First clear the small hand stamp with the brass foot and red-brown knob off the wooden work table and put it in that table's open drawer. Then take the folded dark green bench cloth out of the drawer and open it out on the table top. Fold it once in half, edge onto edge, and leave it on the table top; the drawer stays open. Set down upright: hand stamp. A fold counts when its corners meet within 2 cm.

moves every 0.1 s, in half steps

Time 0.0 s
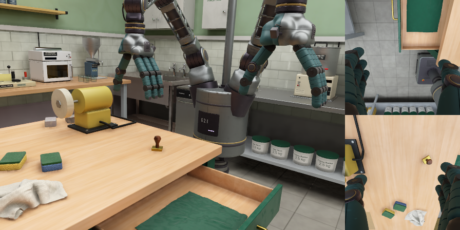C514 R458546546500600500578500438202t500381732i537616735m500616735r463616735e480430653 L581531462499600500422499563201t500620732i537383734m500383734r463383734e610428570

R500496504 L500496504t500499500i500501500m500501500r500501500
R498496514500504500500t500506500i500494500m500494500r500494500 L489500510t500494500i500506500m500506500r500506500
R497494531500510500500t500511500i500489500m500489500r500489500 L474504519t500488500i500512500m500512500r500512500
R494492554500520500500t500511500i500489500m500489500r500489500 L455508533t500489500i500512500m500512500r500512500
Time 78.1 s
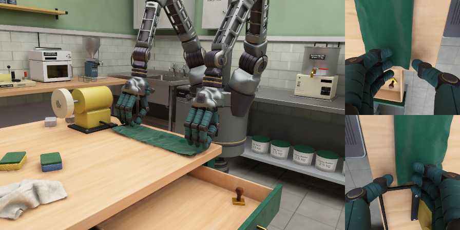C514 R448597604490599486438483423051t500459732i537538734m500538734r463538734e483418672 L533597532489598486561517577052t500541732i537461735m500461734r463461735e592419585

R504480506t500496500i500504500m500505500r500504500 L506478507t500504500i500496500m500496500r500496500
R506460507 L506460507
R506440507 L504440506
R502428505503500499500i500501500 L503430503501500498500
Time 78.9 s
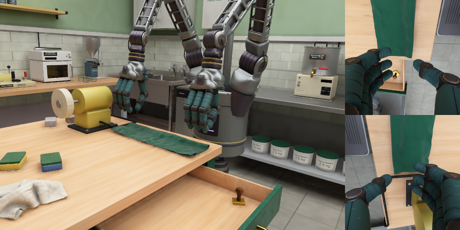C514 R445576601492599490438488422060t500455732i537542735m500543735r463542734e484413683 L532576529493599490562513578059t500545732i537458735m500457735r463458735e601414590

R453462442513500490500 L463464444513500490500
R454466445510500491500 L464468447512500492500
R464472458508500492500 L474472460508500492500
R475478472504500495500 L482478472504500495500
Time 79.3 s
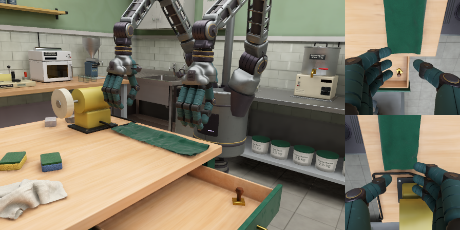C514 R436569589500600499438499422060t500455732i537543735m500543735r463542734e479420674 L525569518499600499563501578060t500545732i537458735m500457735r463457735e594420583

R488488488 L490488487
R496494498499500502500
R502498501
hold
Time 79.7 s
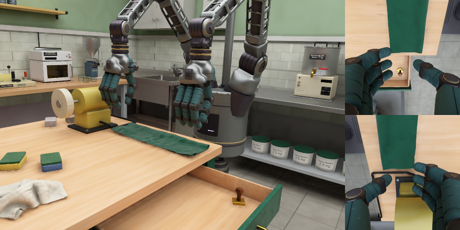C514 R435568588500600500438500422060t500455732i537543735m500543735r463542734e478421672 L523568517500600500563500578060t500545732i537458735m500457735r463457735e592421581

R500498500t500498500i500502500m500502500r500503500 L502498501500498500500t500502500i500498500m500498500r500498500
R496500494500506500500 L497500492500492500500
R492502483500510500500t500498500 L492504483500486500500
R486506472500516500500 L485506474500478500500
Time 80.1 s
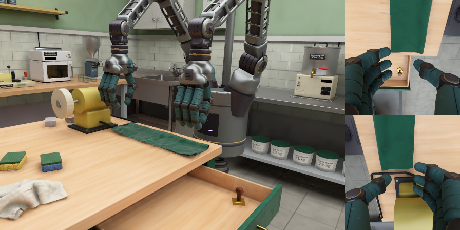C514 R434569586500600500435500424063t500453732i537544735m500545735r463545734e478422670 L523569515500600500558500581063t500547732i537456735m500456735r463456735e591423581

R483510464500522500500 L480508465500470500500
R481510459500526500500 L477510459500466500500
R480510456499526502500 L476510456497464501500
R481510454497526501500 L476510456497464501500
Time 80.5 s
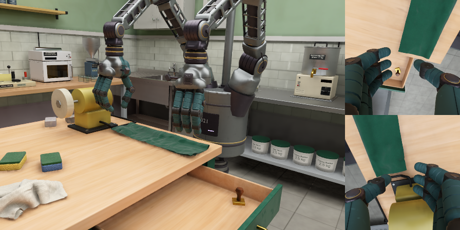C514 R429571577501600501422501437064t500453732i537544735m500545735r463545734e477427661 L518572506500600501537499593063t500547732i537456735m500455735r463456735e583428576

R481510454497526501500 L476508456497464501500
R478510455499526502500 L476510456497464501500
R479510454499526502500 L476510456497464501500
R479510454497526503500 L476510456496464500500
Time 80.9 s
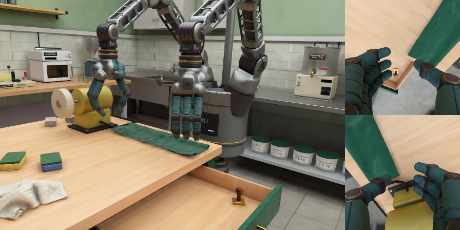C514 R425574567501600501412502453064t500453732i537544735m500545735r463545734e476435651 L512574496500600501510499599063t500547732i537456735m500455735r463456735e575435572

R480510456497528503500 L477510457496464500500
R479510458497526501500 L474510460497466501500
R480510456499526502500 L476510456497466501500
R478510455499526502500 L476510456497464501500
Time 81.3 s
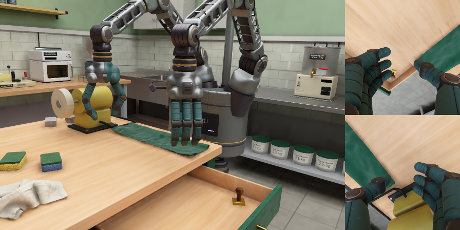C514 R420577557501600501404501472064t500453732i537544735m500545735r463545734e475443642 L507577487501600501484499599063t500547732i537456735m500455735r463456735e567444568

R481510454497526503500 L476510456497464503500
R477510457497526503500 L477510457495464502500
R480510456497526501500 L477510459496464500500
R480512456499526502500 L476510456497464501500
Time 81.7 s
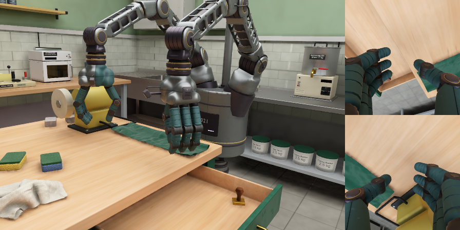C514 R416579549501600500401501489064t500453732i537544735m500545735r463545734e475453634 L503579479500600501461499592063t500547732i537456735m500455735r463456735e560454565

R478512455499526502500 L476512456497464501500
R479512454497526501500 L476512455497464501500
R478510455497526503500 L476510456497466501500
R481510459497524503500 L476510461497468501500
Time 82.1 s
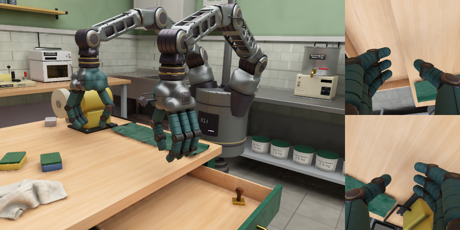C514 R412582538501600501400501509064t500453732i537544735m500545735r463545734e473466626 L497582469501600501437500578063t500547732i537456735m500455735r463456735e554469559

R483508464499522502500 L480510465497470501500
R485506474499516502500 L485506474497476501500
R492504483497512501500 L490502483497484501500
R498498495
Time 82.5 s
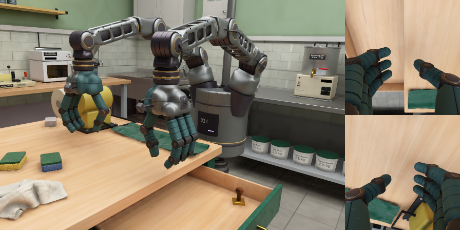C514 R408585530501600501403500525064t500453732i537544735m500545735r463545734e472478621 L493585461501600501422500563063t500547732i537456735m500455735r463456735e551483555

L499496502
hold
R501498503
hold
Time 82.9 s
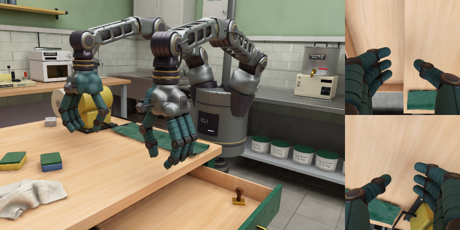C514 R408584530500600500403500525064t500453732i537544735m500545735r463545734e472477621 L493585461500600501422500562063t500547732i537456735m500455735r463456735e551483555

L502496505
R507488510
R517474521496502500500
R530456535494502499500
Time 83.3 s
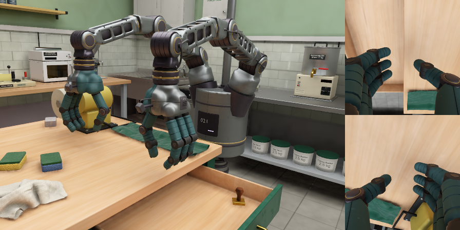C514 R409583532500600499403501526064t500453732i537544735m500545735r463545734e473472623 L492585461500600501422500562063t500547732i537456735m500455735r463456735e551482555

R544440550491504500500e526390544
R550432559489504500500e532384556
R556426562488504497500e530390566
R556424566491504496500e525402572 L501496503497500501500
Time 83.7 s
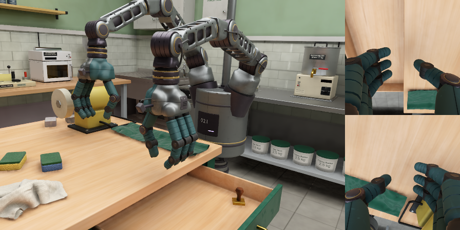C514 R419571542500599490404503528064t500453732i537544735m500545735r463545734e480444637 L493585461500600501422500562063t500547732i537456735m500455735r463456735e551483555

R556424566491504496500
R559424570491506496500
R558424572491506496500
R556428577489506495500
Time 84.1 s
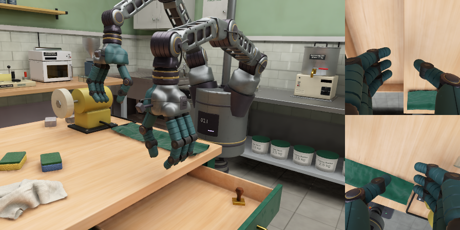C514 R431555556500598480405506531064t500453732i537544735m500545735r463545734e488422658 L493585461500600501422500562063t500547732i537456735m500455735r463456735e551483555

R549438587487506494500
R542450597487506494500
R533464609485506494500
R524478613484506493500
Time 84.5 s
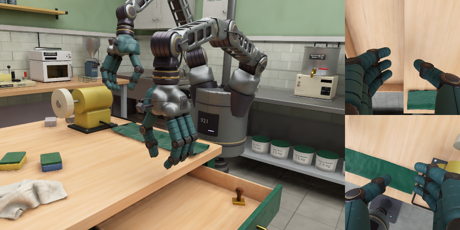C514 R440545575500595468407511535064t500453732i537544735m500545735r463545734e492409687 L493585461500600501422500563063t500547732i537456735m500455735r463456735e551483555

R516492618482508492500
R510498620481508494500
R509502622481508494500
R510502620481508494500
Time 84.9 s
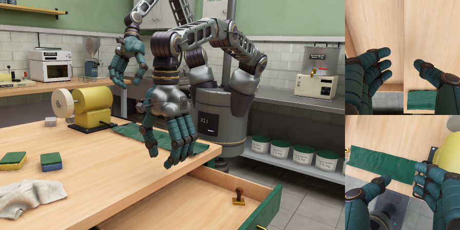C514 R443544599500588453409520538064t500453732i537544735m500545735r463545734e494405718 L493585461500600501422500562063t500547732i537456735m500455735r463456735e551484555

R511504619481508494500
R509506618483508495500
R510508616483508495500
R507516612480508496500
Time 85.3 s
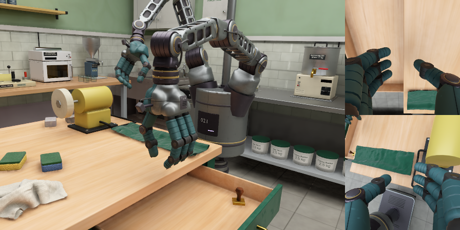C514 R445546623498580439413528539064t500453732i537544735m500545735r463545734e502406743 L493585461500600500422500562063t500547732i537456735m500455735r463456735e551484555

R502528604482508496500
R497540595483506495500e496512529
R495550581485506494500e475506493
R491556570488504497500
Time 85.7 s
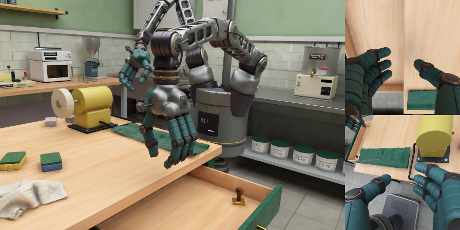C514 R445553643497569428416537539064t500453732i537544735m500545735r463545734e504409753 L493585461500600500422500562063t500547732i537456735m500455735r463456735e551484555

R489556561490504498500
R490552548492504499500
R489546539496506498500e429502379
R492544534496504498500e424516399
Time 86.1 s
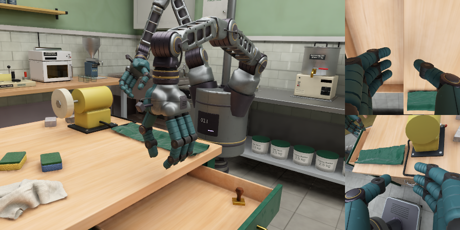C514 R442563653495562422417541538064t500453732i537544735m500545735r463545734e491407732 L492585461500600500422500563063t500547732i537456735m500455735r463456735e551482556

R495542537495504498500e415530406
R493546541492504499500e400548405
R492548542490504498500
R491552544490504498500
